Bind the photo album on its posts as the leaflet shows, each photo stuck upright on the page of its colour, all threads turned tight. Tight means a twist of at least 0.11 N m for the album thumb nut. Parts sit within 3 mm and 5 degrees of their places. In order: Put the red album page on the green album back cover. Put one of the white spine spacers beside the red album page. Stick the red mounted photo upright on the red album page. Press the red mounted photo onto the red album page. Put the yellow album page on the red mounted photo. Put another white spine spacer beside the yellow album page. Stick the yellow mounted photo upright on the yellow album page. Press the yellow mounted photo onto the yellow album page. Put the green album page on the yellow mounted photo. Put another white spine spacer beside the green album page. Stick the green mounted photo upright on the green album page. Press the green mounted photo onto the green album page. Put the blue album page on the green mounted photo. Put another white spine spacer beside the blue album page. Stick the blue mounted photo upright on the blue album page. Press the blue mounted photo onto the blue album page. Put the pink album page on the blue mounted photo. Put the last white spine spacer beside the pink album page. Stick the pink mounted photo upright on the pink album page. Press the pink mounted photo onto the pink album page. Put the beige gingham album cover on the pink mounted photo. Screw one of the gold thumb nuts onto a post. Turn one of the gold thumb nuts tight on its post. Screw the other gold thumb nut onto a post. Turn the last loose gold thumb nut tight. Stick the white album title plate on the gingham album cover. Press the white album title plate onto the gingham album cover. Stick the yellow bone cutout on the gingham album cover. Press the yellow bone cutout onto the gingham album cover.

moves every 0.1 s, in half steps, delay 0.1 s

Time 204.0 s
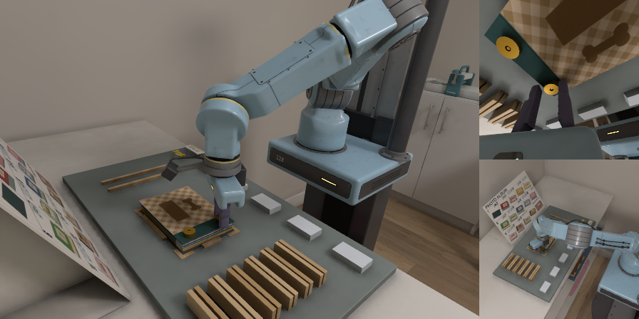C523 R493586386500600500457500590028e559491407

R490500496502396499500
R492500490502390499500
R495500487500388500500
R497498488500388500500
R499498487500390500500
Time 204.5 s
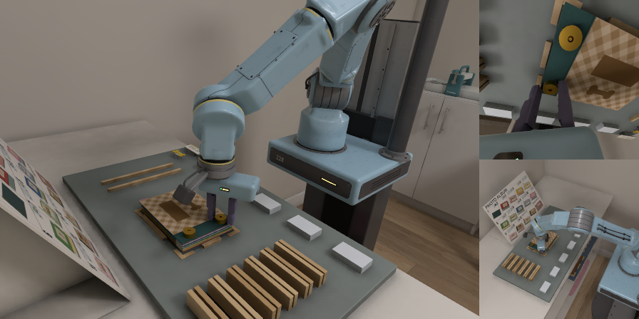C523 R491586383500600501400500510028e548484413

R501500487500388500500
R504500488499388498500
R506500489502388499500
R509500490500388500500
R512500493500388500500
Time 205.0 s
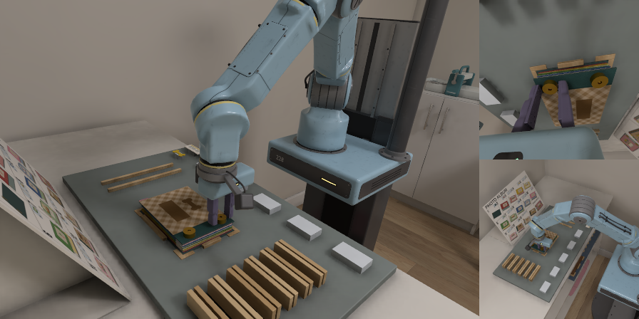C523 R493586380500600500444500417028e538480420

R512498497500388500500
R513500499500388500500
R513500501502390499500
R512500504500390500500
R513500506500388500500
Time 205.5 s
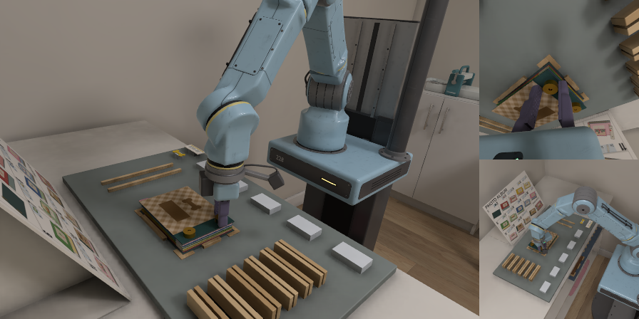C523 R496586380500600500546500411028e530476427

R508500510500390500500
R508500510500390500500
R504500511500390500500
R503500512500388500500
R499500513500388500500
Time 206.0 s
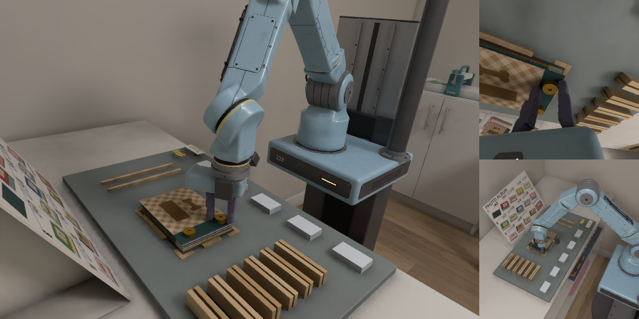C523 R498586383500600500600500497028e521475434

R497500514500388500500
R494500513500388500500
R493500509500388500500
R490500508500390500500
R490500506500388500500
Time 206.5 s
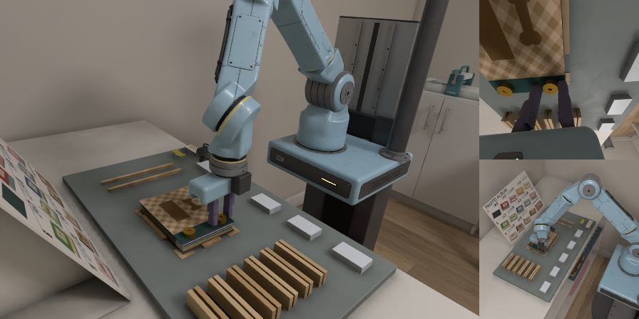C523 R496586386500600500550501587028e510476442

R489500504500392500500
R487500501500394500500
R487502499500394500500
R488502496500398500500
R491500495500422500500
